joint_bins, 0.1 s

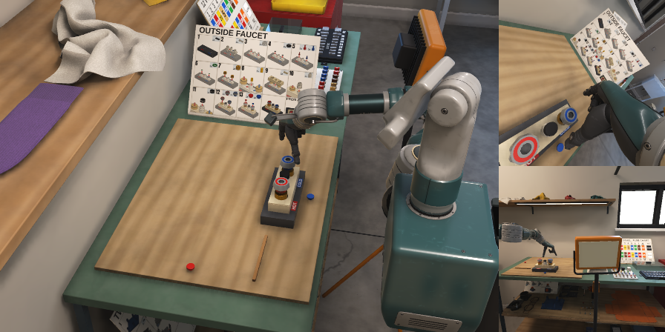R joints 102 107 -109 115 -134 74 -105, 363 -562 160, -1 -3 -100, 50 -87 2, 70, tips 15 -12 123, 16 103 125, 6 43 74, -10 40 66, -22 39 60. Torso joints 790. Base. Camera 182 821 1152, 16 -78 -60, -98 -21 0

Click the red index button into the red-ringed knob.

128 128 128 129 128 129 128 186 128 128 128 128 128 128 128 128 128 128 128 128 128 128 128 128 128 131 130
